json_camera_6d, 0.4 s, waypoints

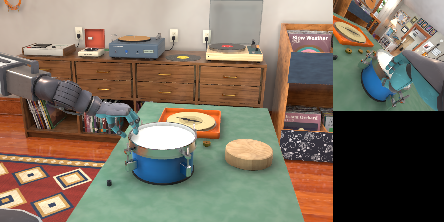R -122 67 1147, 38 84 39, 89 -45 11, 24, tips 15 29 122, 21 70 123, 4 66 123, -13 67 119, -28 70 108. Base. Camera 592, 0 -94 -35
{"arm": {"position": [-0.122, 0.067, 1.147], "rotation": [-0.264, -0.304, 0.915, 0.888, -0.448, 0.107], "gripper": 0.024, "thumb": [0.015, 0.029, 0.122], "index": [0.021, 0.070, 0.123], "middle": [0.004, 0.066, 0.123], "ring": [-0.013, 0.067, 0.119], "little": [-0.028, 0.070, 0.108]}, "base": [0.000, 0.000, 0.000]}

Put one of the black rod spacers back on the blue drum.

{"arm": {"position": [-0.122, 0.043, 1.138], "rotation": [-0.264, -0.305, 0.915, 0.888, -0.448, 0.107], "gripper": 0.023, "thumb": [0.015, 0.029, 0.122], "index": [0.021, 0.066, 0.123], "middle": [0.004, 0.066, 0.123], "ring": [-0.013, 0.067, 0.119], "little": [-0.028, 0.071, 0.108]}, "base": [0.000, 0.000, 0.000]}
